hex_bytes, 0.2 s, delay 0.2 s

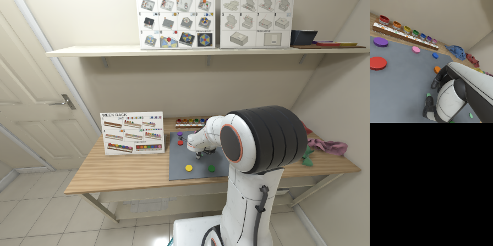R 122 714 534, 0 100 1, 62 -1 79, 13, tips 25 42 155, 25 91 157, 9 61 105, -14 57 93, -30 56 85. Base. Camera 736, 0 63 78, 100 0 0

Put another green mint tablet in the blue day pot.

8027F9857800800800F9C81080880480E7D7805800800800800800800800800800800800800
